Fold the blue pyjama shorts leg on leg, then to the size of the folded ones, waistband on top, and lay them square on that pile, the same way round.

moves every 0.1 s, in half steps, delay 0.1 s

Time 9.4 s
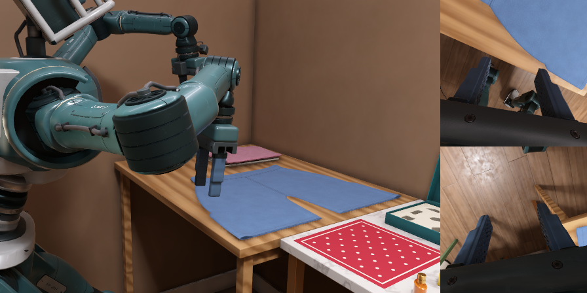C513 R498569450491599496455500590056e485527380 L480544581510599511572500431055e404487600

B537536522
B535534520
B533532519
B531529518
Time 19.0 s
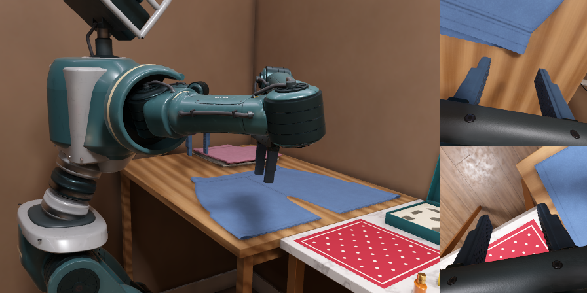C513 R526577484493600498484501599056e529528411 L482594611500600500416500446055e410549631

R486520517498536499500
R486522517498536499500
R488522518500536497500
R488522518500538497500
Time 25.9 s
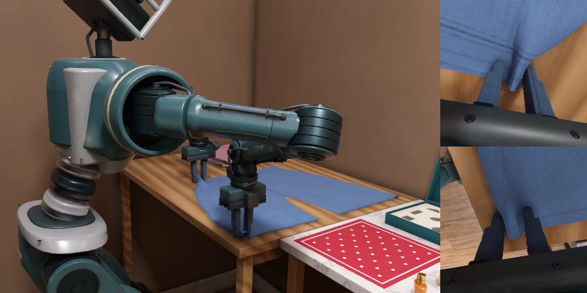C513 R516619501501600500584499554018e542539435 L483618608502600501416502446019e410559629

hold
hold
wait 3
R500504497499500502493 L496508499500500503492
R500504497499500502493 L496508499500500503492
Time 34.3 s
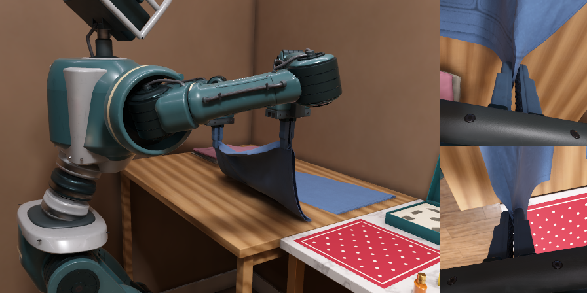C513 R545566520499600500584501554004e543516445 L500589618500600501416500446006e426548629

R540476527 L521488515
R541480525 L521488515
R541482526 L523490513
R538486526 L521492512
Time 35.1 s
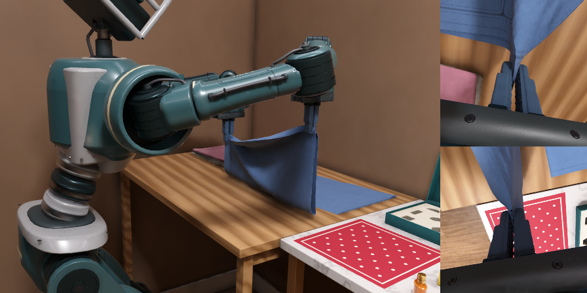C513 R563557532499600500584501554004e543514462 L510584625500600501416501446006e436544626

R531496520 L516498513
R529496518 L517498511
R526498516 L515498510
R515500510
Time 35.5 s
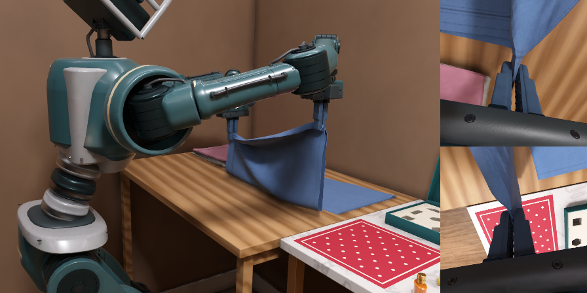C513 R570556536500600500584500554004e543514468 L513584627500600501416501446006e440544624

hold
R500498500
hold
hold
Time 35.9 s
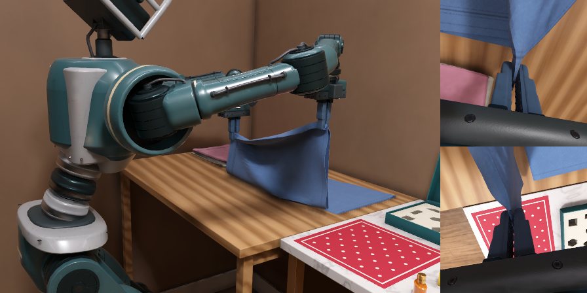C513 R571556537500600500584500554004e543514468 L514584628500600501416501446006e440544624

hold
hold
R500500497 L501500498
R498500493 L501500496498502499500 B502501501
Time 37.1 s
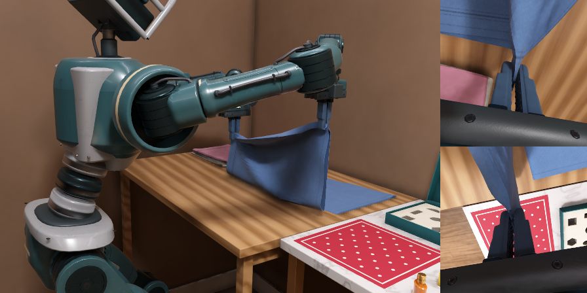C513 R571556537500600500584500554004e546513467 L514584627501600500416500446006e440545629

R492500457500504500500 L504500464500504500500e504496498 B511508507
R492500454 L503500463 B512509507
R493498457500504500500 L503498463500504500500 B513509508
R493498454 L503500460 B513509509
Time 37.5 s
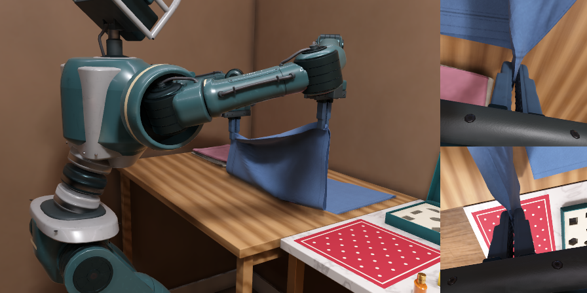C513 R571556536500600500584500554004e550514465 L514584627501600500416501446006e441545636

R493500451499504501500 L503500457500504500500 B513509509
R490500451499504501500 L502500459 B513510509
R491500454500504500500 L502500459500504500500 B513510508
R491500454 L503500459 B513509508
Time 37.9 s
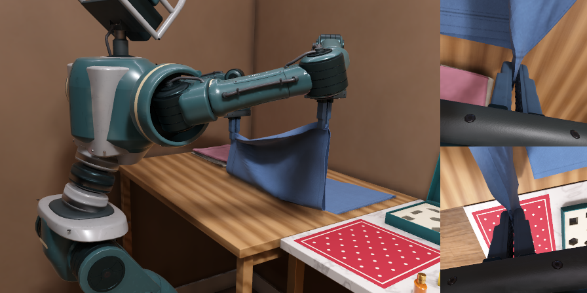C513 R571556537500600500584500554004e552516465 L514584627501600500416501446006e441546642

R493500452500504500500 L503500459500504500500 B513509508
R493498455 L503500462 B513509508
R492498459499504501500 L504500465500502500500 B512509508
R492500459 L502498466500504500500 B511508508
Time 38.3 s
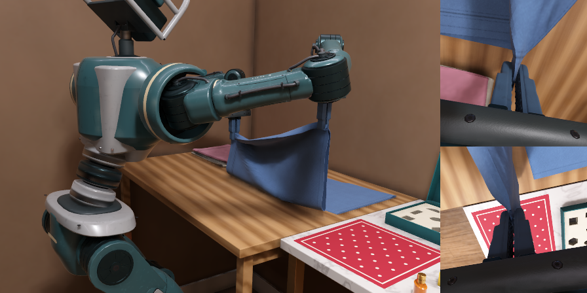C513 R571556537500600500584500554004e553518465 L514584627501600500416501446006e443546647

R494500460500502500500 L501498467 B511507507
R494500463500502500500 L501500470499502501500 B510506506
R495500469 L504500473499502501500 B509506506
R495500472500502500500 L502500476500502500500 B507506505
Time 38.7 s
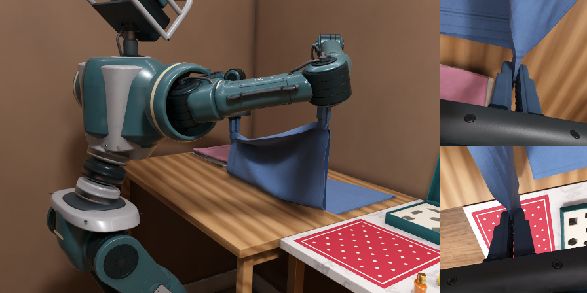C513 R571557536500600500584500554004e554520466 L514584627500600500416500446006e445547651

R495498477 L500498480500502500500 B506505504
R496498482500502500500 L502500484500502500500 B505504503
R499500484 L502500487 B505503503
R499500490500502500500 L500500492
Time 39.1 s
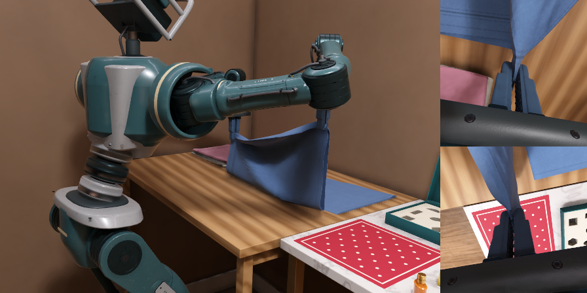C513 R571556537500600500584500554004e554521466 L514584627500600500416500446006e445547654

R499500496 B502501501
L500498497
hold
R500500500
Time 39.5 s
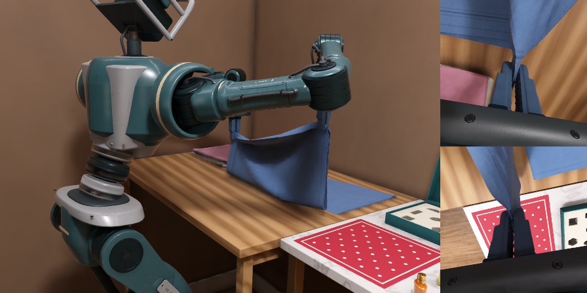C513 R571556537500600500584500554004e554521466 L514584627500600500416500446006e446547654

hold
hold
hold
hold
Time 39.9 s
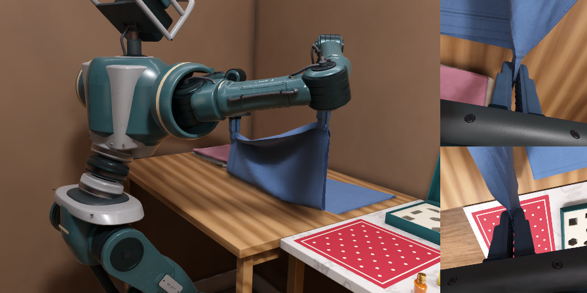C513 R571556537500600500584500554004e554521466 L514584627500600500416500446006e446547654

hold
R508500506 L506500503
R518500513 L508500506e506484500
R524500516 L513500507e506482500
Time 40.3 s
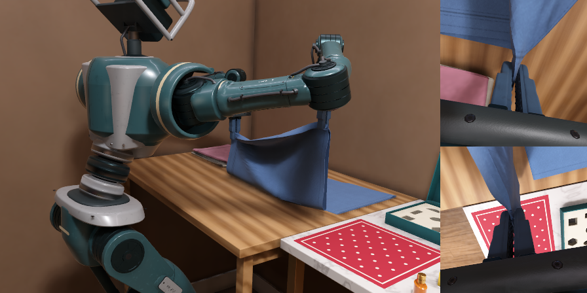C513 R572556538500600500584500554004e554521468 L515584628500600500416500446006e446546654

R525500515501500499500 L512500510e507484499
R525502515 L513500507e504490499
R526504516500500497500 L514500509
R528504518500500497500 L514502509
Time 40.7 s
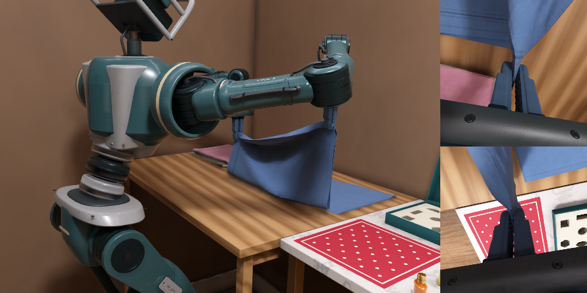C513 R577557541500600500584499554004e555520471 L517584629500600500416500446006e447544654

R529504519503500497500 L515502510501500499500
R531506521 L515504510
R531506521503500497500 L515504510
R532508522 L517504512
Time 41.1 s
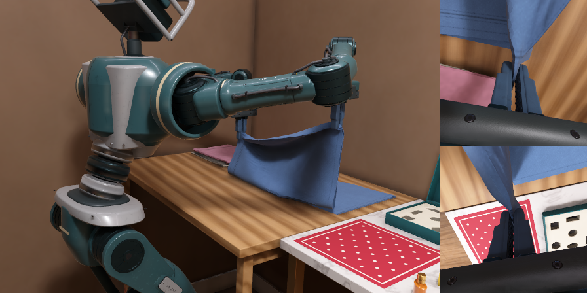C513 R584558545502600501584498554004e557520475 L520584632501600501416501446006e449544653

R533510521502500496500 L517504512501500499500
R535512522 L518506513
R535514522502500496500 L518508513501500499500
R535514522503500494500 L517508512
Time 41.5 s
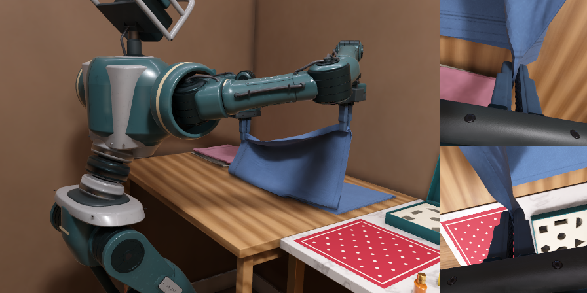C513 R591560550504600502584496554004e559520481 L524586634501600501416501446006e451544651

R535516522 L517508512500500497500
R533518524504500496500 L518510513
R535520525 L518512513501500499500
R535522522503502494500 L517512512503500497500
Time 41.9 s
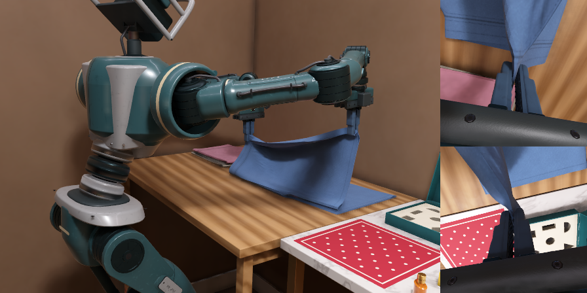C513 R599564555507600505584492554004e561521488 L529588637502600501416503446006e454544649

R535524522503502494500 L518512513
R535526522503500494500 L518512513501500499500
R535528522503500494500 L517514512501500499500
R533530521504500493500e504504524 L517516512
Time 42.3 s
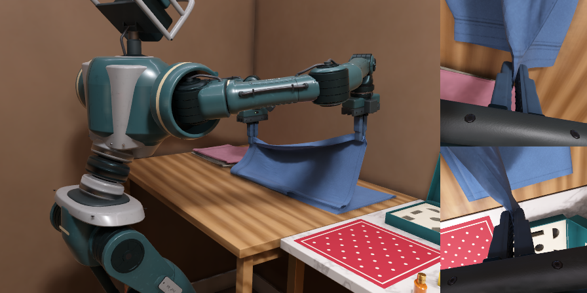C513 R607570560510599506584488554004e562524494 L533591640504600503416505446006e457545647

R532530522504500493500 L517516512503500497500
R531530521504500493500 L515516510
R531534521503500494500 L515516510
R529536519503500494500 L517518512500500497500
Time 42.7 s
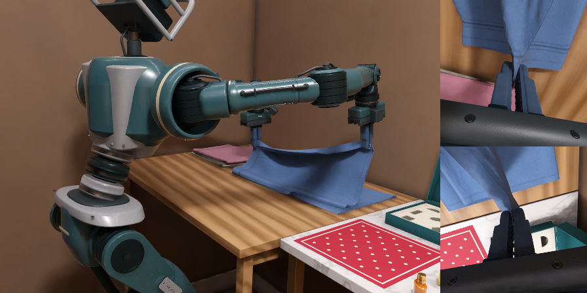C513 R614577565515599509583483553004e562526499 L536594642505600504416506446006e459546645

R528536518504500493500 L515518510502500496500
R526536516504502493500 L514518509
R525536518504500493500 L512518510501500499500
R524536516504500493500 L512520510501500499500
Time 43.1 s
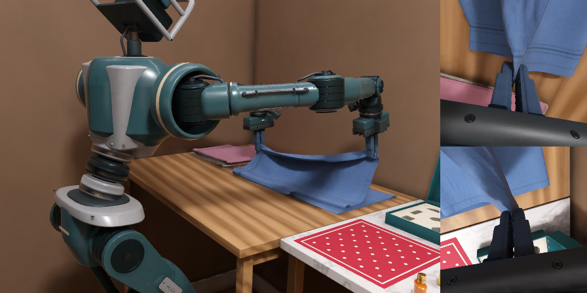C513 R620585569519598512582478553004e562530504 L540598645507600504416508446006e461547643

R522538515504500496500 L511520509503500497500
R521538513504500496500 L510520507
R519538512504500493500 L510520507
R518538510504500493500 L510518507501500499500
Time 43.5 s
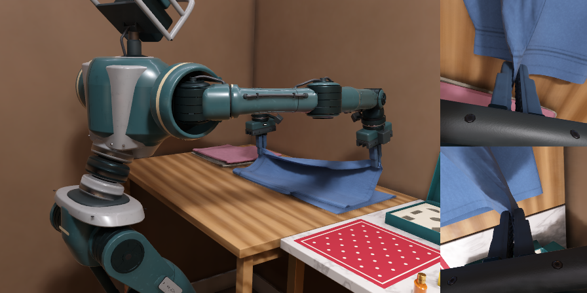C513 R624594572522596515581474552004e562535508 L542603646508600505416510446006e463549641

R517536509503502494500 L508518506502500496500
R515536510503502494500 L508518506
R514534509503500494500 L507518507501500499500
R513534507503500494500 L507518504
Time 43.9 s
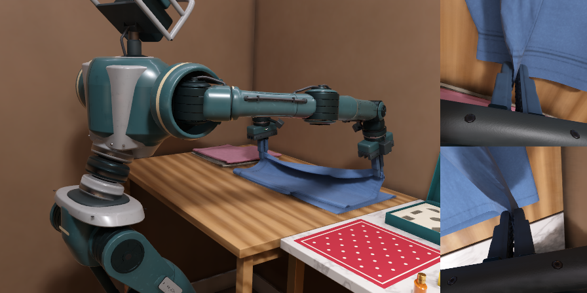C513 R628602574526595517580469551004e561539512 L544607648510599506416512446006e464551640

R511534506503500494500 L506518503501500499500
R508534506503500494500 L506516503
R508532506503500494500 L504514504501500499500
R508528506503500494500 L504514504501500499500
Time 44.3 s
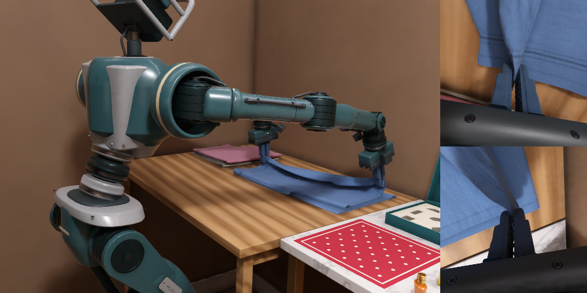C513 R630609575529594519579465551004e561543514 L546610649511599507417513446006e465552638

R507526504 L504514504
R504516502 L501508501501500499500
R503504500501500499500 L500502500
R500500500 L500500500
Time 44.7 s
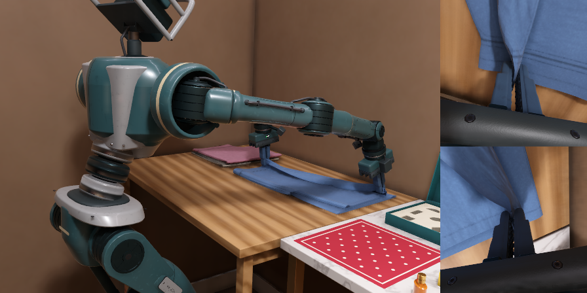C513 R631614576531593520578463550004e560546515 L546613649512599508417514447006e465553638

hold
hold
hold
hold
R501500499500500500536 L500500500500500500534
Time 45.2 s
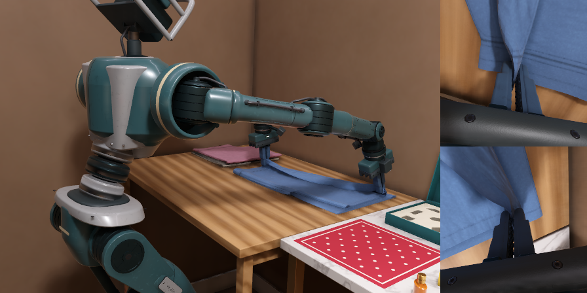C513 R631614576531593520578463550004e560546515 L546613649512599508417514446006e465553638

hold
hold
R499500501
hold
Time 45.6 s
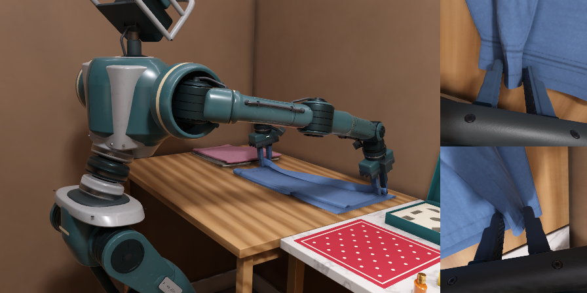C513 R631614576531593520578463550033e560546515 L546613649512599508417514446035e465553638

hold
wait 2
R501500501 L501500501
R506498503500500497500 L506498503500500497500
R507496504503500494500 L508496503503500494500
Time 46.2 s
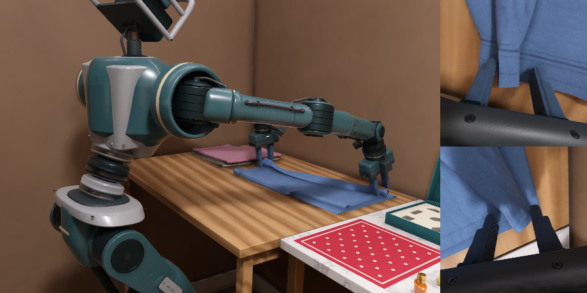C513 R631614576531593520578463550040e560546515 L546613649512599508417514446040e465553638

R508496506503500494500 L510498505503500494500
R510496507503500494500 L511498506503500494500
R510496507504500496500 L511498506503500494500
R508496506504500496500 L510498505506500495500
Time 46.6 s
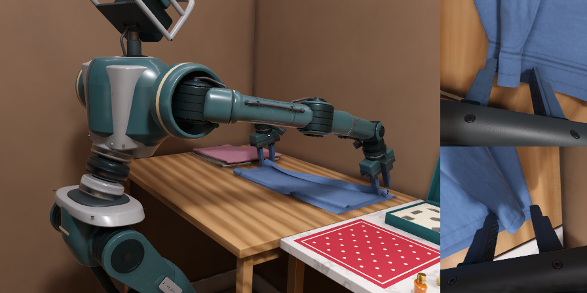C513 R634613578535591523576458549040e560546516 L549612650516598510417519447040e465553638

R508496506503500494500 L510498505504500496500
L506498503
R503498503501500499500 L503498500500500497500
L500500500
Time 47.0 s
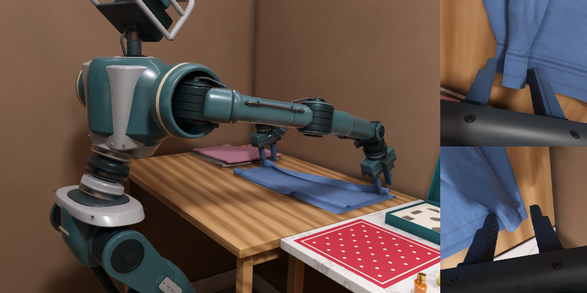C513 R635612579538589524575455549040e560546516 L550612651519598512418522447040e465553638

R500500500 L499502501500500500500
L500500500
hold
hold
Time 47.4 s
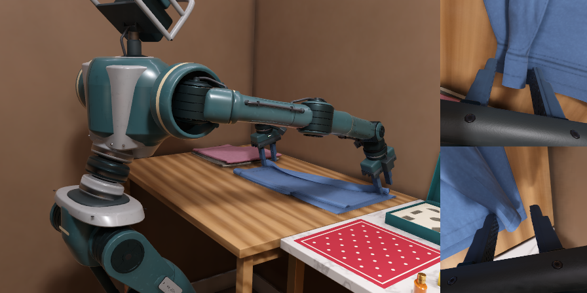C513 R635612579538589525575455548040e560546516 L550612651519597512418523447040e465553638

R504500502501500499500 L506502503501500499500
R507500504502500496500 L510504505503500497500
R508500506502500496500 L510506505503500497500
R508500506503500497500 L508506506502500496500
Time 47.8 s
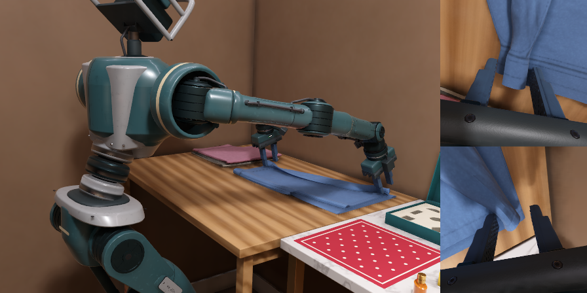C513 R636612579540588525574453548040e560546516 L552612652521597513418525448040e466553637

R510498505504500496500 L510504507503500494500
R510498505503500494500 L511500509503500494500
R510498505503500494500 L511498506503500494500
R510498507502500496500 L513498507503500494500
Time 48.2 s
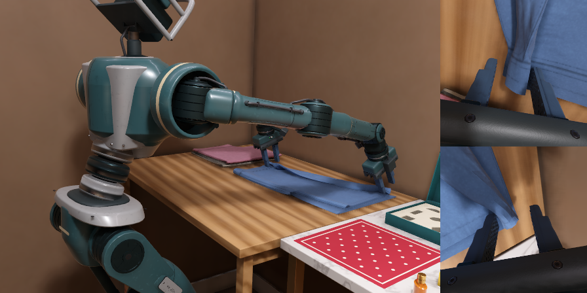C513 R638612580542586527573450547040e560547517 L554613653524596515419528448040e466554636

R510498507502500496500 L510498507504500496500
R508498506504500496500 L510498507504500496500
R510498505504502496500 L513498507503500494500
R510498505503502494500 L513498507503500494500
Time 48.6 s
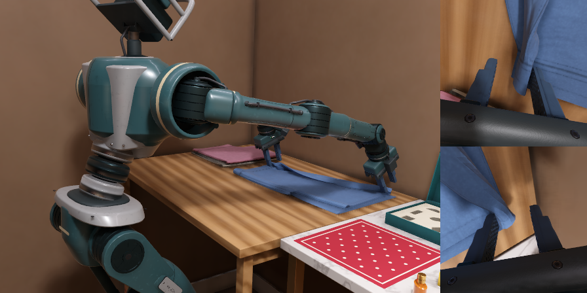C513 R640611582545584529571446545040e559548519 L557612655528594518421533449040e467554635

R508500509503500494500 L511500506503500494500
R508500506503500494500 L510500507503500494500
R508498506 L511500509504500496500
R508498506503500497500 L511498509504500496500
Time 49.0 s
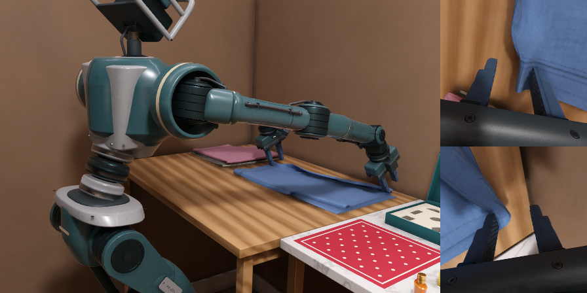C513 R642611583549582531569442544040e559548520 L559612657532593520422537450040e468554634

hold
hold
R501500499
R501500499
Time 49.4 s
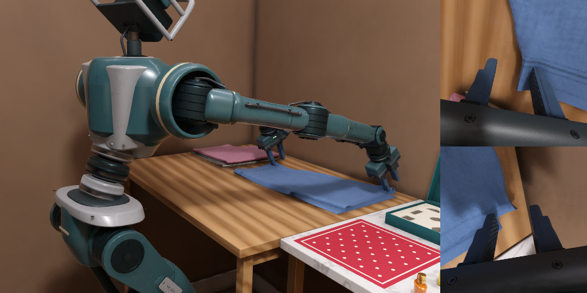C513 R643611584549581532568441543040e558549521 L560612657533592521422539450040e468554634

hold
R500498500 L500498500
R497486497 L499486499
R494474497 L497474497
R493468496499500501500 L497468497
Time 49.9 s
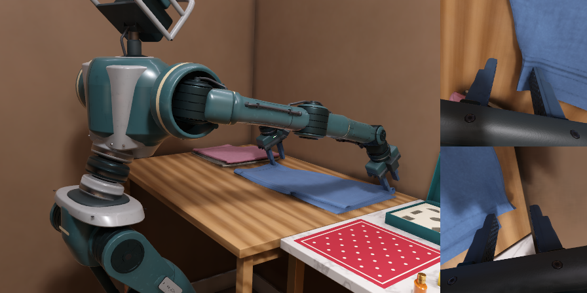C513 R643609583549581532568441543040e559547518 L560610657533592521422539451040e467552635

R494468497 L494470497499500501500
R493470496500502503500 L492470494499498501500
R490470493501504504500 L489470491497494500500
R485470490503508506500 L482470487496490498500
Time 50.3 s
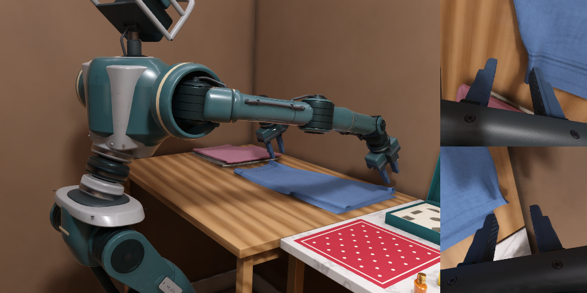C513 R641602582548582531570443543040e561542514 L558603656532592521423538449040e465550638

R483470488503514509500 L474472481493486498500
R479472487504518510500 L468474478493482498500e472490529
R478474485505518511500 L465476475494480497500
R478476482505518511500 L464476474493478496500
